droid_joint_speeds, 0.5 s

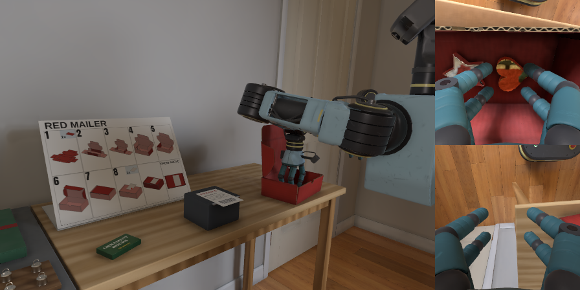R joints 98 87 -85 133 100 -99 -44, 340 -312 140, 0 1 -100, 0 100 1, 48, tips 19 -32 131, 19 32 131, -19 31 131, -19 -32 131. L joints 100 13 -107 94 98 -75 1, 430 -14 38, 0 0 -100, -22 98 0, 38, tips 19 28 131, 19 -27 131, -19 -27 131, -19 27 131. Torso joints 570. Base. Camera -216 830 361, 78 -60 -18, -60 -80 4

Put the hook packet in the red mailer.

[0.00, -0.01, 0.00, 0.00, 0.00, -0.01, 0.00, 0.57, 0.000, 0.000, 0.000, 0.000, 0.000, 0.000, 0.000, 0.000, 0.000, 0.000, 0.000, 0.000, 0.29, 0.54, 0.13, 0.62, 0.18, -0.18, 0.08, 0.66, 0.000, 0.000, 0.000, 0.000, 0.000, 0.000, 0.000, 0.000, 0.000, 0.000, 0.000, 0.000, -0.002, 0.000, 0.000, 0.000]
